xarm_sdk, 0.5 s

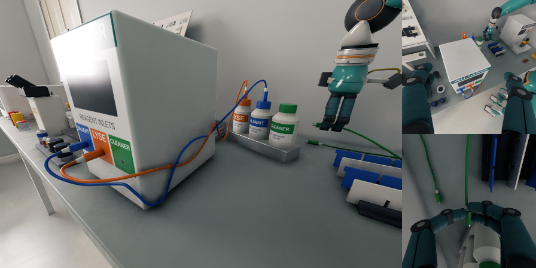R 565 -302 88, 13 -4 -99, -85 50 -13, 4, tips 0 -13 129, 12 6 131, -12 10 132. L 382 260 414, 46 -67 -58, -82 -57 0, 126, tips 0 75 145, 12 -74 147, -12 -74 147. Base. Camera 192 4 198, 94 5 -33, 5 -100 0
right.set_servo_cartesian([564.8, -302.4, 87.6, -172.6, 1.9, -120.2])
right.set_gripper_position(26)
right.move_thumb(0.0, -13.2, 129.5)
right.move_index(11.5, 5.8, 130.7)
right.move_middle(-11.5, 9.9, 131.8)
left.set_servo_cartesian([381.7, 259.9, 414.0, -179.9, -54.4, -55.5])
left.set_gripper_position(850)
left.move_thumb(0.0, 75.1, 145.4)
left.move_index(11.5, -74.1, 146.5)
left.move_middle(-11.5, -74.1, 146.5)
base.move(0.0, 0.0, 0.0)

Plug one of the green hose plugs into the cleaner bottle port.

right.set_servo_cartesian([568.6, -302.5, 125.9, -160.7, -9.0, -94.0])
right.set_gripper_position(0)
right.move_thumb(0.0, 12.8, 108.4)
right.move_index(11.5, -16.0, 114.4)
right.move_middle(-11.5, -14.1, 114.6)
left.set_servo_cartesian([381.5, 259.9, 414.1, -179.9, -54.4, -55.5])
base.move(-0.1, 0.1, 0.0)
